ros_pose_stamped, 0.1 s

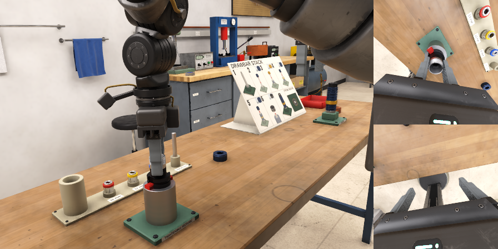R 330 -121 1072, 0 0 -100, 0 -100 0, 110. L 454 306 926, 0 0 -100, 65 -76 0, 31. Base. Camera 46 660 1154, 65 -71 -27, -74 -67 -4
right_pose: {position: {x: 0.3301, y: -0.1206, z: 1.0723}, orientation: {x: -1.000, y: 0.000, z: 0.000, w: 0.000}}
right_gripper: {position: 0.1100}
left_pose: {position: {x: 0.4535, y: 0.3055, z: 0.9262}, orientation: {x: 0.937, y: 0.349, z: 0.000, w: 0.000}}
left_gripper: {position: 0.0314}
base: {forward: 0.0000, left: 0.0000, turn_left: 0.000}

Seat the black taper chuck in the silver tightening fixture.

right_pose: {position: {x: 0.3301, y: -0.1207, z: 1.0723}, orientation: {x: -1.000, y: 0.000, z: 0.000, w: 0.000}}
left_pose: {position: {x: 0.4536, y: 0.3056, z: 0.9261}, orientation: {x: 0.937, y: 0.349, z: 0.000, w: 0.000}}
left_gripper: {position: 0.0465}
